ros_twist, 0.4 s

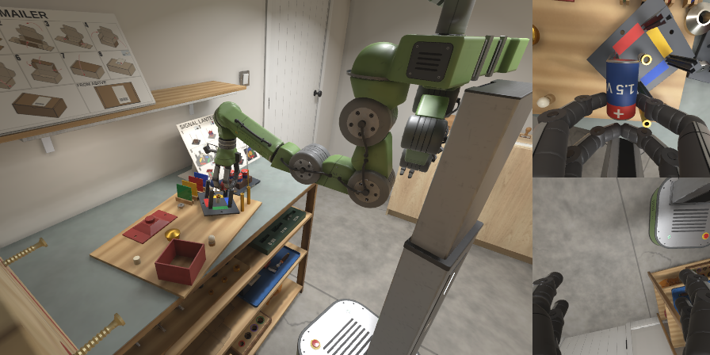R 164 -463 89, 0 0 -100, 0 100 0, 126, tips 18 -74 147, 18 74 147, -18 74 147, -18 -74 147. L 492 338 138, 2 5 -100, 47 -88 -3, 26, tips 18 21 146, 18 -21 146, -18 -6 142, -18 6 141. Base. Camera -237 794 635, 66 -58 -48, -65 -76 3

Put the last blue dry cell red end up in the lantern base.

right_twist: {linear: {x: -0.001, y: 0.000, z: 0.000}, angular: {x: 0.00, y: 0.00, z: 0.00}}
right_gripper: {position: 0.126}
right_thumb: {thumb_x: 0.000, thumb_y: 0.000, thumb_z: 0.000}
right_index: {index_x: 0.000, index_y: 0.000, index_z: 0.000}
right_middle: {middle_x: 0.000, middle_y: 0.000, middle_z: 0.000}
right_ring: {ring_x: 0.000, ring_y: 0.000, ring_z: 0.000}
left_twist: {linear: {x: 0.051, y: -0.115, z: -0.004}, angular: {x: -0.13, y: 0.12, z: 0.82}}
left_gripper: {position: 0.012}
left_thumb: {thumb_x: 0.000, thumb_y: 0.000, thumb_z: 0.000}
left_index: {index_x: 0.000, index_y: 0.000, index_z: 0.000}
left_middle: {middle_x: 0.000, middle_y: 0.000, middle_z: 0.000}
left_ring: {ring_x: 0.000, ring_y: 0.000, ring_z: 0.000}
cmd_vel: {linear: {x: 0.000, y: 0.000}, angular: {z: 0.000}}
